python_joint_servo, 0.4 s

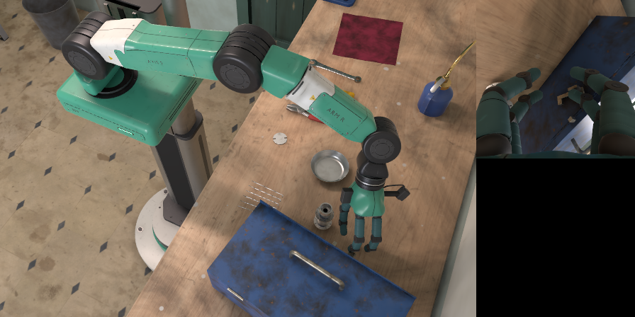R joints -92 70 49 -32 59 76, 147 687 979, 45 12 -89, 74 51 44, 39, tips 18 -28 147, 18 28 146, -18 27 147, -18 -28 146. Torso joints 928. Camera 580 671 1941, -45 -28 -85, -45 89 -6
arm.servo_j([-1.609, 1.220, 0.863, -0.558, 1.024, 1.324])
arm.gripper.move(0.039)
arm.move_thumb(0.018, -0.028, 0.147)
arm.move_index(0.018, 0.028, 0.146)
arm.move_middle(-0.018, 0.027, 0.147)
arm.move_ring(-0.018, -0.028, 0.146)
torso.move(0.928)

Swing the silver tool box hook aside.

arm.servo_j([-1.621, 1.102, 0.942, -0.537, 1.097, 1.427])
arm.gripper.move(0.020)
arm.move_thumb(0.018, -0.017, 0.147)
arm.move_index(0.018, 0.017, 0.146)
arm.move_middle(-0.018, 0.018, 0.147)
arm.move_ring(-0.018, -0.017, 0.146)
